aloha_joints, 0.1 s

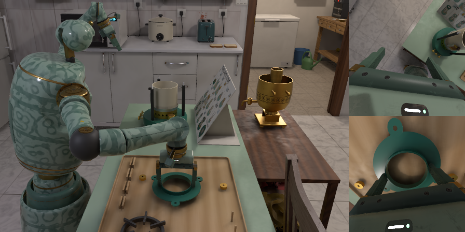R joints 106 97 -94 109 -124 103 -85, 404 -524 41, 1 0 -100, -91 42 -1, 108. L joints 163 74 -95 121 162 -136 100, 415 341 346, 42 0 -91, -1 -100 0, 110. Torso joints 176. Base. Camera 41 -1369 705, 35 84 -41, 92 -38 1
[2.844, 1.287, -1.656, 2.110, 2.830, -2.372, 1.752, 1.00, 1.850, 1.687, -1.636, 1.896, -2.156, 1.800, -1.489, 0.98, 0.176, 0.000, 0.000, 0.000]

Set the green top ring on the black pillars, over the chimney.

[2.843, 1.288, -1.656, 2.110, 2.828, -2.371, 1.751, 1.00, 1.872, 1.599, -1.563, 1.907, -2.194, 1.932, -1.414, 0.89, 0.177, 0.000, 0.000, 0.000]
